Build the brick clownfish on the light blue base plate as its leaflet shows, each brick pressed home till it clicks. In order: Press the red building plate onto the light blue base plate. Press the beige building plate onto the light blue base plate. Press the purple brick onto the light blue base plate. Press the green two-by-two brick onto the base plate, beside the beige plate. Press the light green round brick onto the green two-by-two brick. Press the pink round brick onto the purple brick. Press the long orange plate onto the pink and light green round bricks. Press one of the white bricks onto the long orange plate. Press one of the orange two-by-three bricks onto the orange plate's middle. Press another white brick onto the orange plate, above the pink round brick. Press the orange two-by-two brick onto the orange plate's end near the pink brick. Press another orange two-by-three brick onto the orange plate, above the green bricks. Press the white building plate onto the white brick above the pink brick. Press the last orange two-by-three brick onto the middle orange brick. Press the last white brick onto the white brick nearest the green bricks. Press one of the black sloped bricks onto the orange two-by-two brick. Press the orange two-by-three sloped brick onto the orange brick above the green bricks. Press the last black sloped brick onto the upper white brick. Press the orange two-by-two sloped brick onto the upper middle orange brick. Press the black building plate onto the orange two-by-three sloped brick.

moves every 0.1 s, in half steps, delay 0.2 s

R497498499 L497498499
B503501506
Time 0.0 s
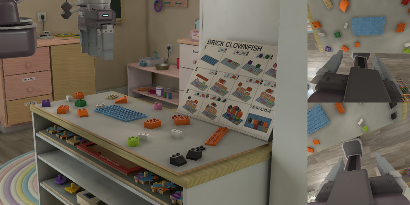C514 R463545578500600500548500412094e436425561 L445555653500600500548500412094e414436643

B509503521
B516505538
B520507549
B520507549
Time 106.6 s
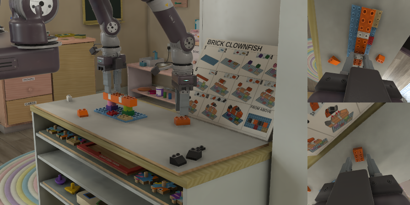C514 R524599624500600500521500402046e484490599 L462590662500600500425500434031e430472653

hold
R500498500 L497514499
L499516498
L499516498500502500500
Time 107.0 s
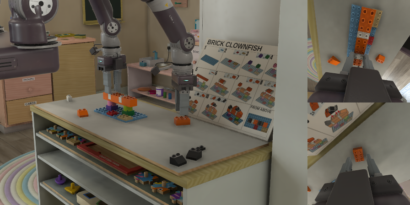C514 R524599624500600500521500402046e484490599 L462590662500600500425500434031e430472653

hold
hold
R500506500 L499506498
R498514501 L499500498
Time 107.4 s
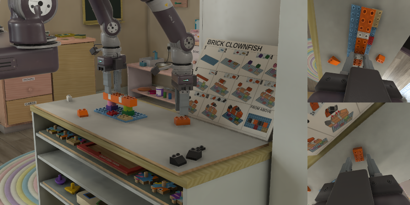C514 R524599624500600500521500402046e484490599 L462590662500600500424500435031e430472653

R498522501 L499498498
R497526499 L497498499500500500515
R497526499
R496522497
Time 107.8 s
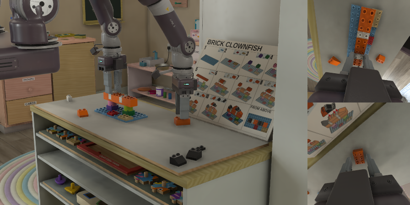C514 R524603624499600500521500402046e485494600 L463590662500600500424500435031e430472652

R497512499
R497506499
R498502501
hold
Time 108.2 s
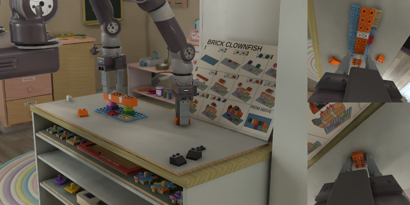C514 R524607624500600500521500402046e485497600 L463590662500600500424500435046e430472652

hold
R497498499500500500460
R497498499500500500460
R497498499500500500463
hold
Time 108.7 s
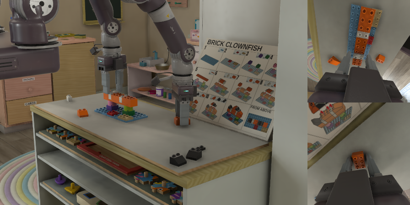C514 R524607624500600500521500402031e485497600 L463590662500600500424500435046e430472652

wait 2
R489488505499504498500 L488492508500494500500
R475474512499512498500 L477484518500484500500
R454452524500524500500 L461486534499470498500
R433434537500536500500 L443494552499456498500
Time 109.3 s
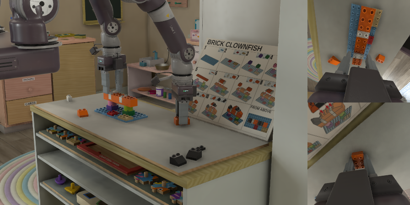C514 R523606625500600500518500402031e484494601 L461589663500600500427500432046e429470654

R413428549500546500500 L425498570500444500500
R399430558501554502500 L413500582501434502500
R392446561501558502500 L409498587500430500500
R389466560499560503500 L409498587500428500500
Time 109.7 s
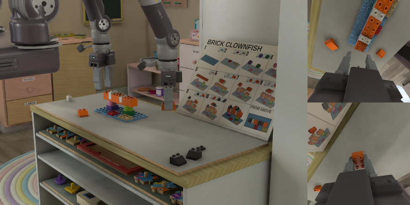C514 R508593634501600500489500401031e472478606 L449588675500600500455500411046e421467665

R392484561501560502500 L408498585501428502500
R396496560501558502500 L411500583501430502500
R407500552501552502500 L423510571501440502500
R423500542501542502500 L438522557501452502500
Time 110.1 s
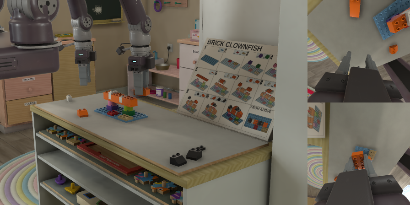C514 R485586647501600500448500415031e458473614 L429588694501600499507499400046e409466679

R447500528503530501500 L458536538501468502500
R468498516503518501500 L475544521503480501500
R485498505501508502500 L488538508
L498524501
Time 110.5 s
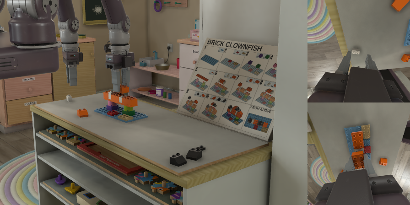C514 R470587656501600500426501433031e451473618 L418594705500600499537499407046e404472687

L501512497
hold
hold
hold
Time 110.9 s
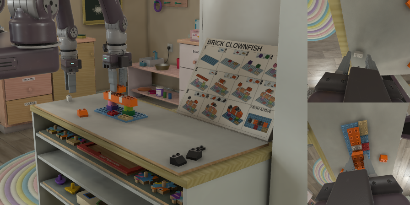C514 R469587656500600500425500434031e451473619 L417599706500600500539500408046e404475689

hold
hold
R500500496 L500496496
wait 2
R501498497 L501498497
hold
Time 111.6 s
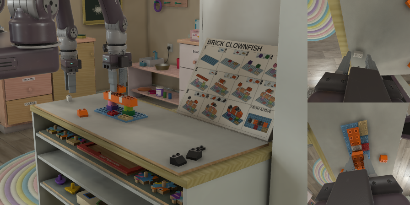C514 R469587656500600500425500434031e451474619 L417599705500600500539500408046e404475688

hold
R499502498500502500500
R500504500
R500506500
R499506498
R499504498
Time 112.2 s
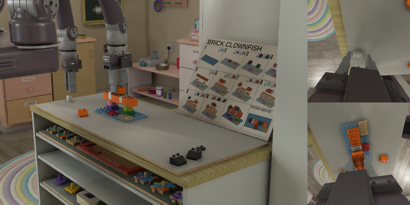C514 R469588656500600500424500435031e451475619 L417599705500600500539500408046e404475688

R500502500
R499502498
R497500495
R497502495
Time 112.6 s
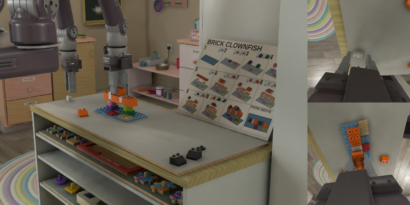C514 R469589657500600500424500435031e451475619 L417599705500600500539500408046e404475688

R501504497
R501508497
R501512497
R501516497
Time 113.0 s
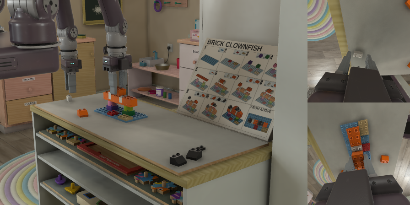C514 R469589656500600500424500435031e451476619 L417599705500600500539500408046e404475688

R501518497
R501516497
R501516497
R501518497
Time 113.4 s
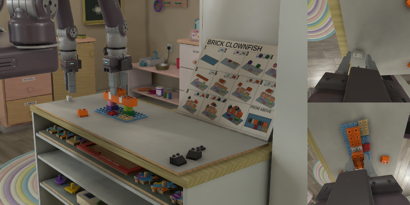C514 R469590656500600500424500435031e451476620 L417599705500600500539500408046e404475688

R501520497
hold
hold
R501510497 L503506501
R501500497 L503514501
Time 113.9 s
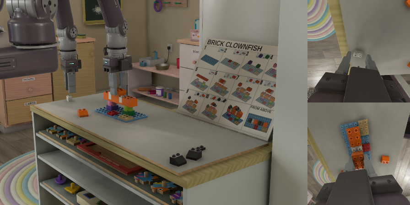C514 R469590656500600500424500435031e451477620 L417599705500600500539500408046e404475688

R501498497 L500522500
R498498496500500500515 L498528496
L498526496
R498498496 L498520496
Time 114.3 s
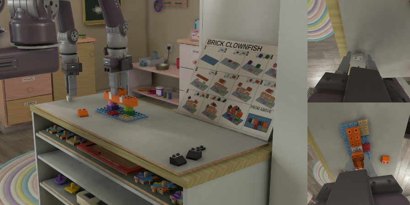C514 R469590657500600500424500435046e451476620 L417604706500600500539500408046e405480690

L498512496
L501508497
hold
hold
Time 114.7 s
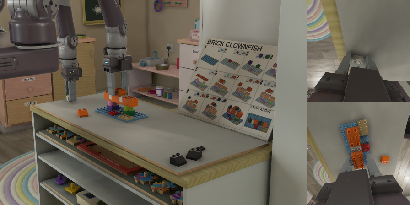C514 R469590656500600500424500435046e451476620 L417608705500600500539500408046e406483691

L499496498500498500460
L499498498500498500460
L499498498500500500460
hold
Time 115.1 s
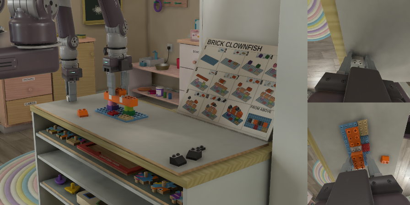C514 R469590656500600500424500435046e451476620 L417608706500600500540500408031e406483691

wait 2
R500488496 L508486489500506500500
R504474489 L522472476500514500500
R510456471 L539450457500524500500
R518444449 L557430439500536500500
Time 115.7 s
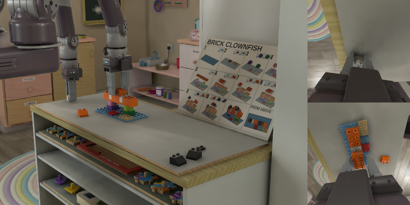C514 R469588656500600500424500435046e451474618 L419606704500600500537500407031e407480689

R530452423500498500500 L575418421500546500500
R539470401500498500500 L587416409500554500500
R544486385500498500500 L593430404498558501500
R546496380 L594448405498558501500
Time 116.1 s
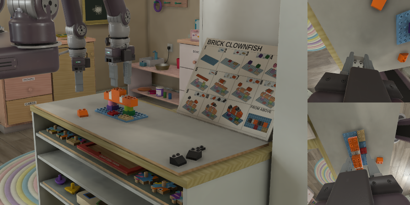C514 R474579644500600500425500434046e454463608 L432591691500600501509501400031e415466672

R546500380 L594470405497558499500
R546500380497498499500 L591486404497560499500
R545498378 L591496404497560499500
R545498378497498499500 L591500407497556499500
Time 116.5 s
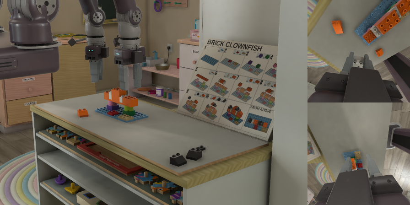C514 R484578618500600501425500433046e462458594 L452582671499600501466500406031e423463656

R545500378 L580500417499550498500
R547500377497498499500 L564498431499542498500
R545498378 L544500452497530499500
R546498380497498499500 L526502472497518499500
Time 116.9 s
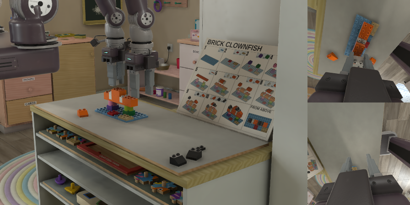C514 R494578592499600501426500432046e469457578 L470582652499600501432500426031e431468644

R546500380497496499500 L512508488499508498500
R545502378 L503512496
R545512378 L498508501
R543526383497498499500
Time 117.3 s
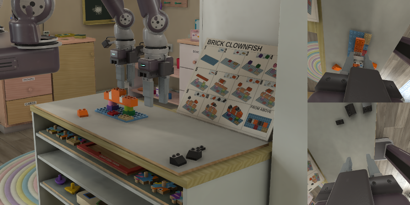C514 R504578566499600501428500431046e475458561 L475583647499600500424500435031e433471642

R539546397
R531562414
R522568440
R512564465
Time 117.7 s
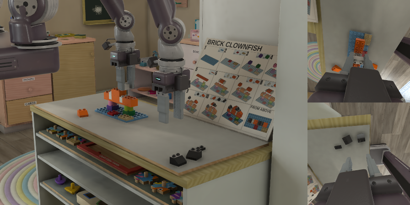C514 R513586543499600501429500430046e483468547 L475584647500600500424500435031e433472642

R504546485
R500528496
hold
R497502499
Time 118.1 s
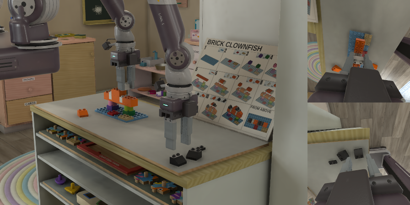C514 R516598536499600500429500430046e487478544 L475584647499600500424500435031e433472642

hold
hold
hold
hold
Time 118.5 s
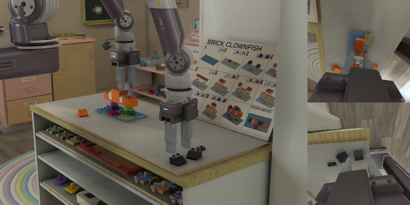C514 R516599536499600500429500430046e487478544 L475584647499600500424500435031e433472642

R496496502 L496498502
R495496504 L495498503
hold
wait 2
L498504501
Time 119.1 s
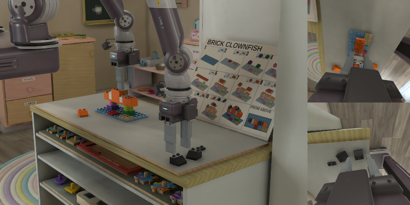C514 R516599537500600500429500430046e487478544 L475584647499600500424500435031e433471642

L496510502
L496516502
L496520502
L496516502
